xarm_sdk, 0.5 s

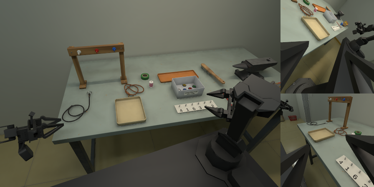R 235 -476 198, 67 72 -17, 73 -62 28, 66. L 343 158 176, 19 -94 -29, -84 -31 44, 66. Camera -128 -27 693, 70 -24 -68, -33 -94 0
right.set_servo_cartesian([235.4, -476.1, 197.6, 121.3, -70.7, 107.0])
right.set_gripper_position(850)
left.set_servo_cartesian([342.8, 158.3, 175.7, 123.6, -57.9, -18.0])
left.set_gripper_position(850)

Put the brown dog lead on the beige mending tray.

right.set_servo_cartesian([290.2, -431.2, 183.6, 128.8, -62.1, 103.0])
left.set_servo_cartesian([342.6, 158.1, 176.1, 123.6, -58.1, -18.2])
